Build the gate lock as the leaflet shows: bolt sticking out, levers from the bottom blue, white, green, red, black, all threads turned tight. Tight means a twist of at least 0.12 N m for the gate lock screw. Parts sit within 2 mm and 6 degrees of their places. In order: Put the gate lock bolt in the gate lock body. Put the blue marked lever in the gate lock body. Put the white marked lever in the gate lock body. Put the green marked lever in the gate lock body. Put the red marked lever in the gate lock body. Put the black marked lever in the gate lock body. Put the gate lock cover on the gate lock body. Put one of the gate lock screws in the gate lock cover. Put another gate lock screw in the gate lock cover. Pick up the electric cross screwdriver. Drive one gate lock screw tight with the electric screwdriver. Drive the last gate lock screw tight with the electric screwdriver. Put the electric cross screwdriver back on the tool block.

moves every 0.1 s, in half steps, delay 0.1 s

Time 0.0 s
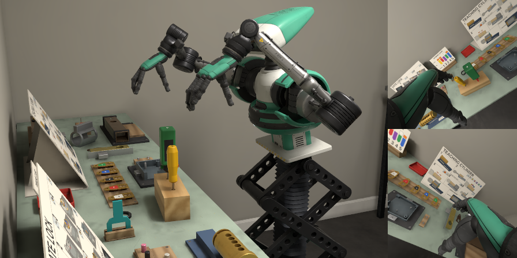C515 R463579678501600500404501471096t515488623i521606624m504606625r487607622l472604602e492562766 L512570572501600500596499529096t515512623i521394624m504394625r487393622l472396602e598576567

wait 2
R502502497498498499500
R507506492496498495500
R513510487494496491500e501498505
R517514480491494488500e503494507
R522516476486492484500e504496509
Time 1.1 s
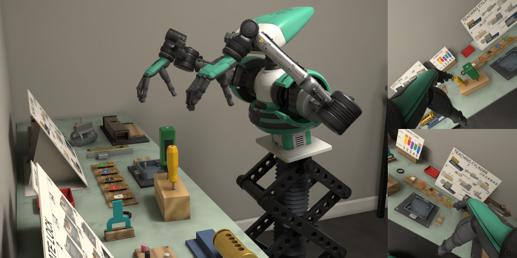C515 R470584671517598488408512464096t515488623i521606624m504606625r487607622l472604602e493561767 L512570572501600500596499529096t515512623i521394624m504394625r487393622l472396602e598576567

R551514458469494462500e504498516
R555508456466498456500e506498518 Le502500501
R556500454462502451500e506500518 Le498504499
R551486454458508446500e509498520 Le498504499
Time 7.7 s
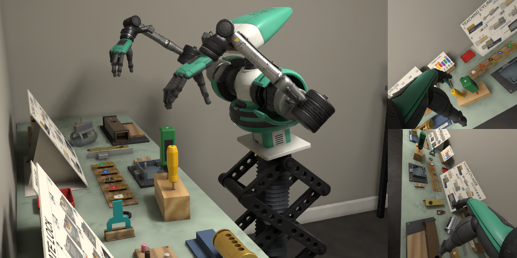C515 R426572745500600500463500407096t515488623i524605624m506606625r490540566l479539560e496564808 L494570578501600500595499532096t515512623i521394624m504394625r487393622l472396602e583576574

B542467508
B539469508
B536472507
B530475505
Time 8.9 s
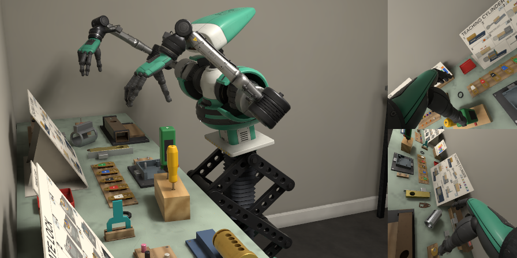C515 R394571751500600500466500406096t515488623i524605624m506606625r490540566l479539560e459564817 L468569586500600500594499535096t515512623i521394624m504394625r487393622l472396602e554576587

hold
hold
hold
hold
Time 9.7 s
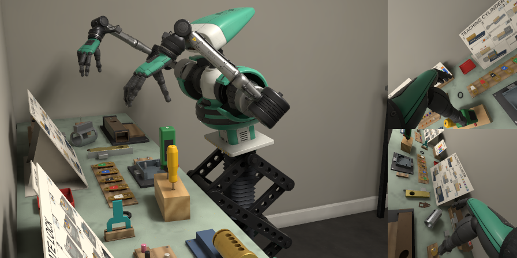C515 R393572752500600500466500406096t515489623i524602625m506605625r490540566l479539560e459564817 L468570587501600500594499535096t515512623i521394624m504394625r487393622l472396602e554576587

R466534503503498507500t500512500i500488500m500488500
R451550505503496509500t500511500i500489500m500488500
R438566506504494512500t500513500i500489500m500488500
R431572506504492515500t500514500i500489500m500488500
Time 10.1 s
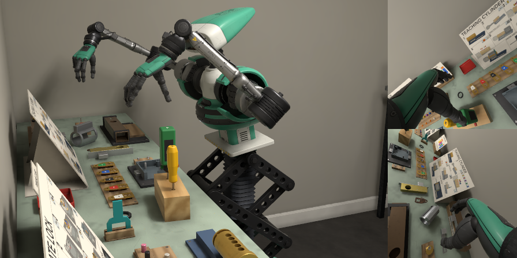C515 R386580752495600502468501405068t515504624i524585626m506589625r490540566l479539560e458565816 L468569587501600500594499535096t515512623i521394624m504394625r487393622l472396602e554576587

R431580501503482517500t500511500i500495500m500489500
R436584497503470517500t500503500i500496500m500495500
R444590490504458515500t500502500m500496500e467512470
R447594485503448514500t500502500i500496500
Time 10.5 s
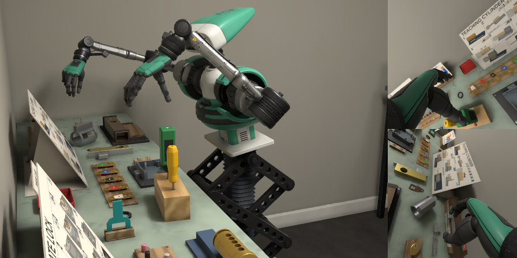C515 R372596752484599503482500402047t515515624i524577626m506578625r490540566l479539560e453569813 L468569587501600500594499535096t515512623i521394624m504394625r487393622l472396602e554576587

R449594482500442514500t500510499i500494499m500495499r500500497l500500498
R454596483498442513500t500501500i500499500m500499500r501500500l500500499
R463592487499452512500i500502500m501501500r500500501l501500500
R472588491499464509500l500500501
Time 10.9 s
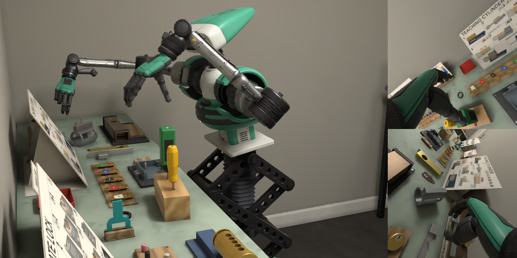C515 R362615749477597495521500402039t515520624i524573625m506575625r490540565l478539559e444573802 L468570587501600500594499535096t515512623i521394624m504394625r487393622l472396602e554576587

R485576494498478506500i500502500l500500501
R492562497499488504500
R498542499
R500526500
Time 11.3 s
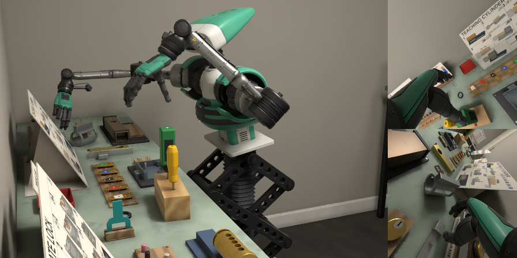C515 R359630747474596490535500406044t515517624i524576625m507576625r490540566l478539560e440580795 L468570587501600500594499535096t515512623i521394624m504394625r487393622l472396602e554576587

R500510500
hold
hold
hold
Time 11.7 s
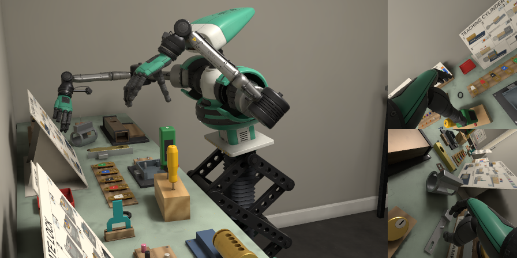C515 R359632747474596490534500406044t515517624i524576625m507576625r490540566l478539560e440582794 L468569587501600500594499535096t515512623i521394624m504394625r487393622l472396602e554576587

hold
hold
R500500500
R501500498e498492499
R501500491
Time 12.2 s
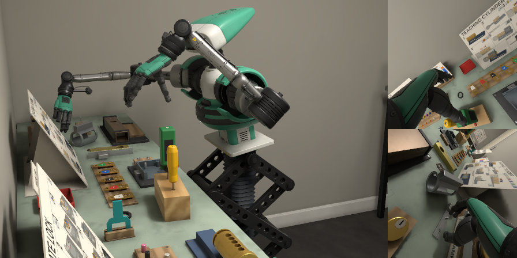C515 R359632747474596490534500406044t515517624i524576625m507576625r490540566l478539560e440582794 L468570587501600500594499535096t515512623i521394624m504394625r487393622l472396602e554576587

R501500481500502500500
R503504463500506500500
R504506452500508500500
R505504450500508500500
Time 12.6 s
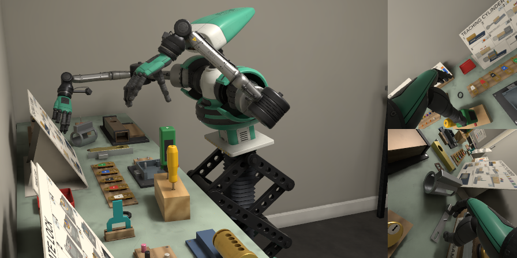C515 R359632744474596491533500406044t515517624i524576625m507576625r490540566l478539560e439581794 L468570587501600500594499535096t515512623i521394624m504394625r487393622l472396602e554576587

R505504455500506500500
R503502468
R502502480500502500500
hold
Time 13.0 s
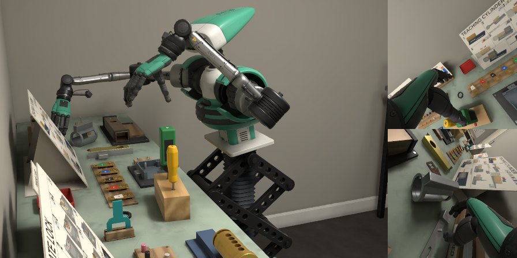C515 R360634735474596493529500404044t515517624i524576625m507576625r490540566l478539560e439581792 L468570587501600500594499535096t515512623i521394624m504394625r487393622l472396602e554576587

hold
hold
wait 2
R502490497499500497500
R503480492502500494500
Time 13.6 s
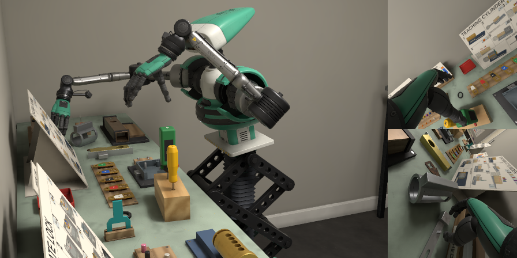C515 R360634734474596493528500404044t515517624i524576625m507576625r490540566l478539560e439581792 L468570587501600500594499535096t515512623i521394624m504394625r487393622l472396602e554576587

R503466485502500489500
R504462481505500486500
R502472480503502485500
R501490484504502488500
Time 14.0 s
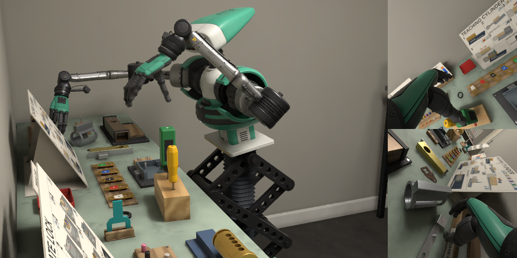C515 R361628732480598494528500404044t515517624i524576625m507576625r490540566l478539560e437579788 L468569587501600500594499535096t515512623i521394624m504394625r487393622l472396602e554576587

R500516490502500489500
R501532496
R501534498501500498500
R502522501e501502503
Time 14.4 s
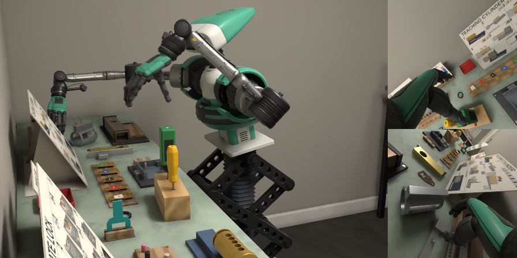C515 R361630729487599496528499404044t515517624i524576625m507576625r490540566l478539560e435580781 L468570587501600500594499535096t515512623i521394624m504394625r487393622l472396602e554576587

R500510500
hold
hold
hold
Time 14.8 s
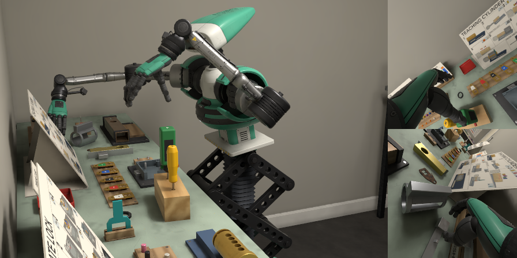C515 R361633729487599496528500404044t515517624i524576625m507576625r490540566l478539560e435580781 L468569587501600500594499535096t515512623i521394624m504394625r487393622l472396602e554576587

hold
R502508501
R503518502
R503528502
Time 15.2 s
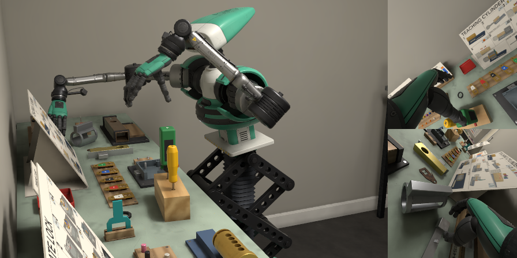C515 R361634729487599496528500404044t515517624i524576625m507576625r490540566l478539560e435580782 L468570587501600500594499535096t515512623i521394624m504394625r487393622l472396602e554576587

R501532503500502500500
R499532502r500500501
R497526501
R498522503
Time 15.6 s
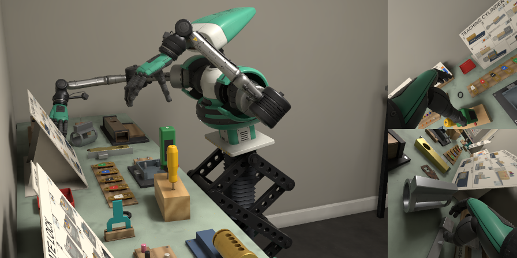C515 R362638729486599496527500404044t515517624i524576625m507576625r490540566l478539558e435583782 L468569587500600500594499535096t515512623i521394624m504394625r487393622l472396602e554576587

Rl501500502
Rl501500503
R499520504
hold
Rl501500504
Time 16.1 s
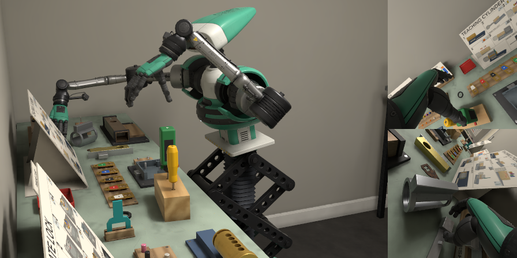C515 R362638729484599495527500404044t515517624i524576625m507576625r490540566l479539557e435583783 L468570587500600500594499535096t515512623i521394624m504394625r487393622l472396602e554576587

hold
R499514504l501500505
R499504504
R501502506l501501505
R502506508
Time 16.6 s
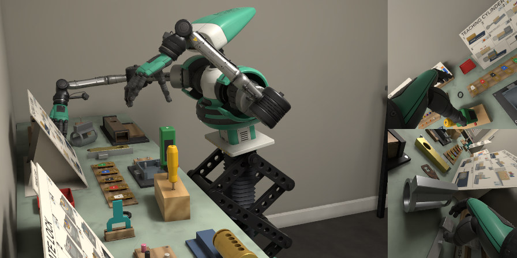C515 R362638729485599496527500404044t515517624i524576625m507576625r490540567l479539560e436583783 L468570587501600500594499535096t515512623i521394624m504394625r487393622l472396602e554576587

R503508507
hold
hold
Rl501500501
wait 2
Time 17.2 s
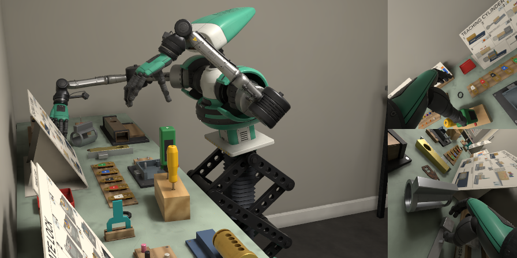C515 R362637730486599496527500404044t515517624i524576625m507576625r490540567l479540561e436583784 L468569587501600500594499535096t515512623i521394624m504394625r487393622l472396602e554576587

Rt500506500i500494500m500495500l500499499
Rt500511500i500489500m500489500
Rt500512500i500488500m500488500
Rt500502500i500499500m499499500l500500499
R501508506t500509498i499495499m499496499r500500498l501501498
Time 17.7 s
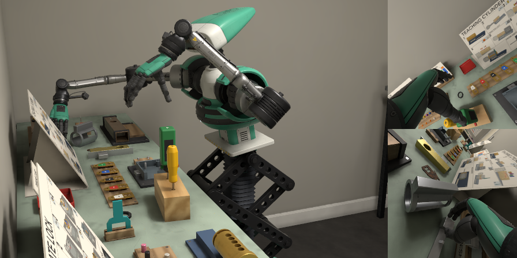C515 R362638730486599496527500404024t515527625i524566626m507566625r490540567l478539560e436583784 L468570586501600500594499535096t515512623i521394624m504394625r487393622l472396602e554576587

Rt500506498i499497499m500499499r500500497
R499502504i500495499m500496499l501500498
R499490504t501504499r500501498
R501468503l500500499
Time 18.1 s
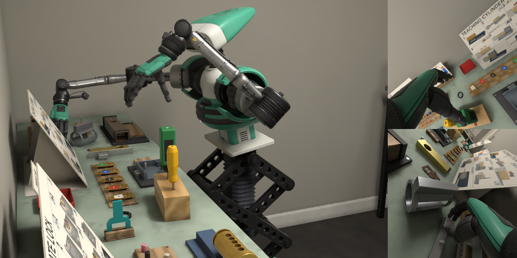C515 R362638730486599496527500404019t515532623i524566625m506565624r490540564l479539557e436583784 L468570587501600500594499535096t515512623i521394624m504394625r487393622l472396602e554576587

R502438501m500499500e501470506
R505416493t500502500i500498500m500498500r500500499e503460502
R507406486499502502500t499496502i500500501m500500501r500499503l500500503e504458505
R516404470498504503500t500500501i500499500m500499500e506460512
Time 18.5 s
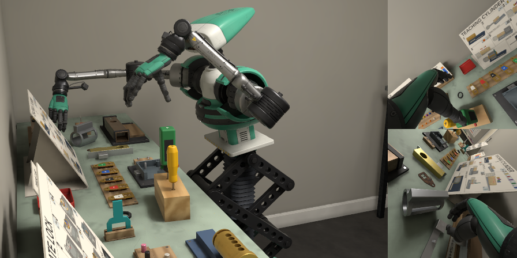C515 R363625730487599496527500404013t516535623i524562625m506563624r490541563l478540557e436578785 L468569587501600500594499535096t515512623i521394624m504394625r487393622l472396602e554576587

R525410457498508503500t501511497i499494498m500494498r499500500l501500500e509460516
R534414441497508505500t500501500i500499500m500499500r500500501l501500501
R527440453498506503500t500496501i500502501m500501501
hold
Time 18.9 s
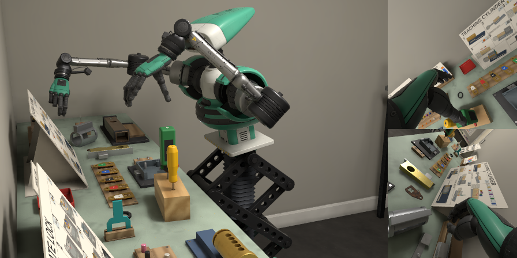C515 R367607720483598495522499402007t516538623i523559624m506560624r490540565l479539559e438570787 L468569587501600500594499535096t515512623i521394624m504394625r487393622l472396602e554576587

hold
hold
R497510505500498500500t500497500i500503500m500503500
R494522508501496498500t500491500i500509500m500509500
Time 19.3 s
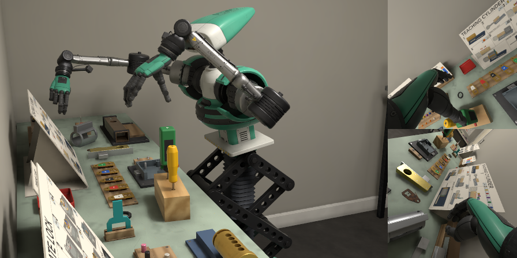C515 R368606719483598495521499402016t515531624i523562625m506562625r490540566l479539560e438569788 L468570587501600500594499535096t515512623i521394624m504394625r487393622l472396602e554576587

R488540514502492497500t500486500i500514500m500514500
R481554516502490497500t500483500i500517500m500517500
R480562518502490497500t500482500i500517500m500517500
R484560516502492497500t500482500i500518500m500517500
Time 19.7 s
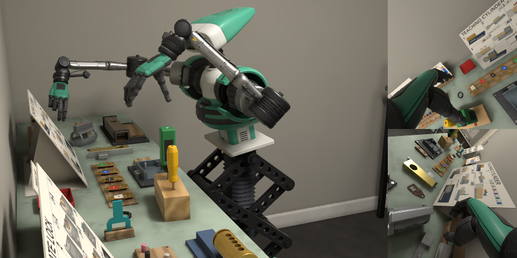C515 R366615722485599496527500404048t515516624i523578625m506579625r490540566l479539560e436572785 L468569587501600500594499535096t515512623i521394624m504394625r487393622l472396602e554576587

R490556510501494498500t500482500i500516500m500517500
R495550507t500487500i500512500m500513500
R498546503i500507500
R499542502e498512499
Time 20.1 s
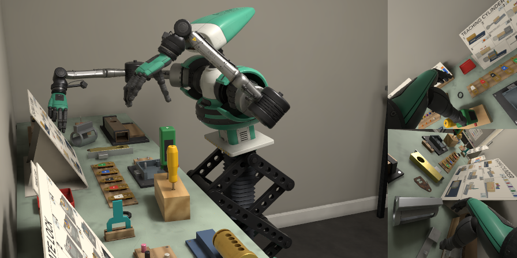C515 R364626724487599496530500405088t515496624i523598626m506598625r490540566l479539560e435577781 L468569587501600500594499535096t515512623i521394624m504394625r487393622l472396602e554576587

R500534500
R500524500
hold
R500504500
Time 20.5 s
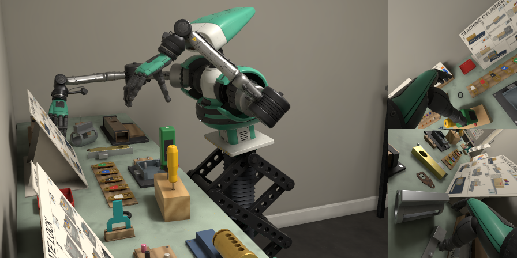C515 R364632724487599496530500405090t515494624i523600626m506599625r490540566l479539560e435579781 L468569587501600500594499535096t515512623i521394624m504394625r487393622l472396602e555575587

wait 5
R500508500
R500516500
R499524502
R497524501
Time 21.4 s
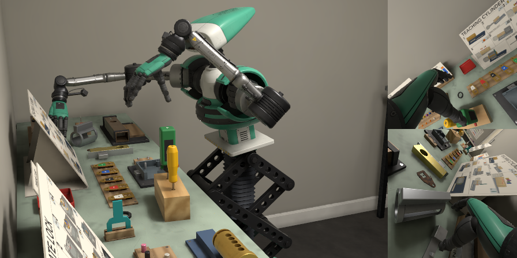C515 R364634724487599496530500405090t515494624i523600626m506599625r490540566l479539560e435581781 L468569587501600500594499535096t515512623i521394624m504394625r487393622l472396602e555575587

R500524500
R500522500
R500518500
R500514500
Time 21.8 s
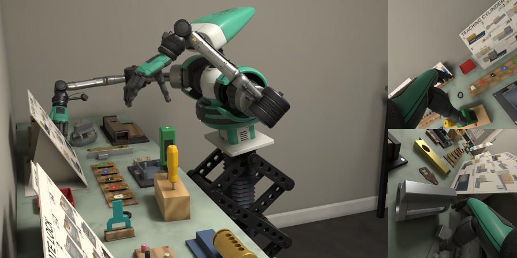C515 R363639724487599496530500405090t515494624i523600626m506599625r490540566l479539560e435583781 L468570587501600500594499535096t515512623i521394624m504394625r487393622l472396602e554575587

R500510500
hold
hold
hold
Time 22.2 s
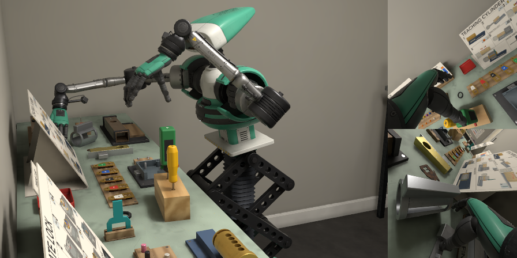C515 R363641724487599496530500405090t515494624i523600626m506599625r490540566l479539560e435584780 L468570587501600500594499535096t515512623i521394624m504394625r487393622l472396602e554575587

hold
Rt500503500i500498500m500497500
Rt500508500i500493500m500492500
Rt500512500i500489500m500488500
Rt500511500i500490500m500488500
Rt500498500i500490500m500488500
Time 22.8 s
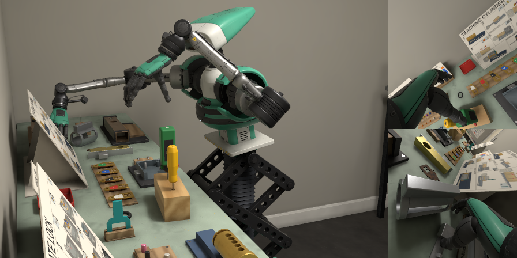C515 R363641724486599496530500405073t515502624i523591626m506590625r490540566l479539560e435584780 L468569587501600500594499535096t515512623i521394624m504394625r487393622l472396602e554575587

Ri500490500m500488500
Rt500494500i500490500m500488500
Ri500489500m500488500
Ri500488500m500488500
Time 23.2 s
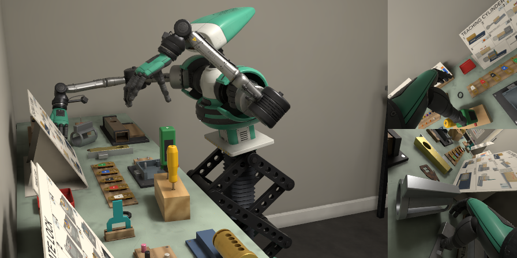C515 R363641724486599496530500405063t515499625i523578626m506575625r490540566l479539560e435584780 L468570587501600500594499535096t515512623i521394624m504394625r487393622l472396602e555575587

Ri500487500m500489500
Ri500493500m500495500
Ri500496500
Rt500509501i500496499m500497499r500500499l500500499
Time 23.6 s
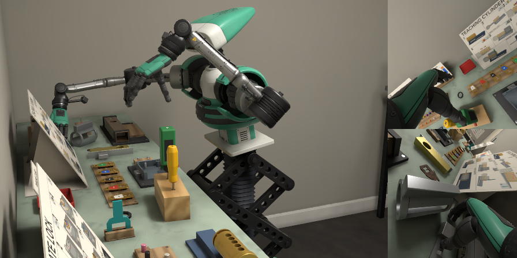C515 R363641724486599496530500405052t515499625i523566626m506564625r490540566l479539560e435584780 L468570587501600500594499535096t515512623i521394624m504394625r487393622l472396602e555575587

Rt500502500m500498500r500501500l500499500
Rt500506500r500501500
Rt500508499r500500501
Rt500510499
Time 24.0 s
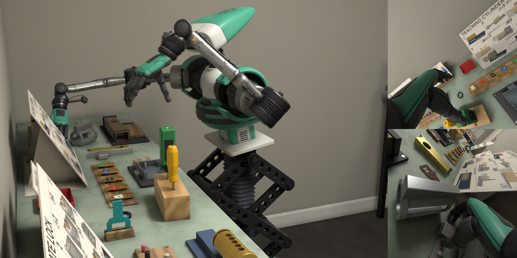C515 R363641724486599496530500405044t515503625i523562625m506562625r490541566l479538560e435584780 L468570587501600500594499535096t515512623i521394624m504394625r487393622l472396602e555575587

Rt500502500i500499500m500498499l500501500
Rt501510500i499494498m500493497r500500498l500501498
Rt501520498i499490496m499489495r500500497l501500497
Rt502530495i498484495m499484494l501500497
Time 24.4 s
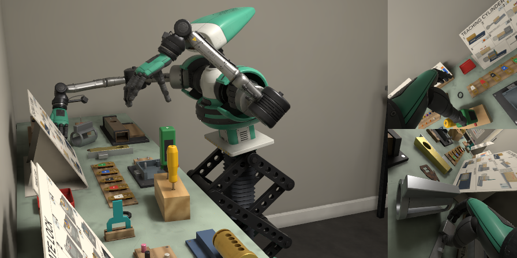C515 R363641724486599496530500405033t515511625i523559624m506558624r490540565l479539559e435584780 L468570587501600500594499535096t515512623i521394624m504394625r487393622l472396602e555575587

Rr500500497l501501497
Rt502526494i498485496m499485495r500500497l501500497
Rt502527494m499485495r500500497l500500498
Rr500500497l500500498
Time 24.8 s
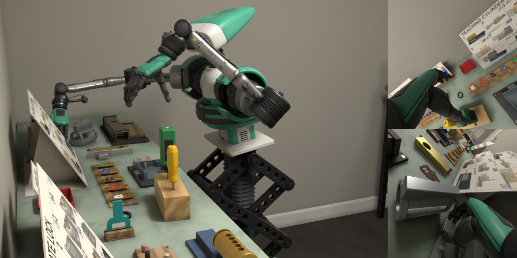C515 R363641724486599496530500405024t515515624i524554624m503554624r490540562l479539555e435584780 L468570587501600500594499535096t515512623i521394624m504394625r487393622l472396602e555575587

Rt502527494i496489496m503488494r500500497l500500498
Rt501524496i497491497m504490495l500501498
Rt500520497i497492498m503492496r500501498l500501498
R502502501501500498500t500516498i499493498m500493497
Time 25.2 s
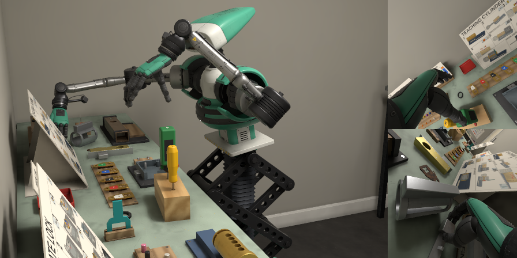C515 R363640724486599495530500405025t516514625i523553625m506553625r491540558l479540553e435584780 L468570587501600500594499535096t515512623i521394624m504394625r487393622l472396602e555575587

Rt499512499i499495498m499495498r499501498l500501499
Rt499508499i500497498m500496498r499501499
Rt500517498i499494498m499494497r499502500l500501500
Rt501527495i498490496m499489495
Rt502531493i497488495m499488493r500501500
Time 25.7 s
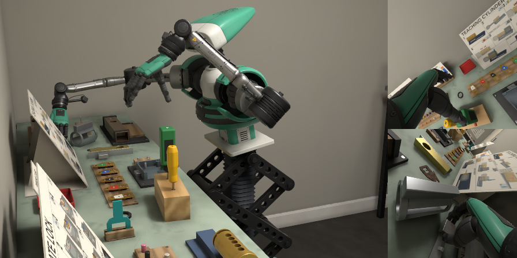C515 R363641724487599496530500405025t515513625i524553625m506553625r490542557l478541551e435584780 L468570587501600500594499535096t515512623i521394624m504394625r487393622l472396602e555575587

Rt502535491i496486494m499485492r500501499
Ri496483494m498483492
Rt502533492l500500499
Rr500500499
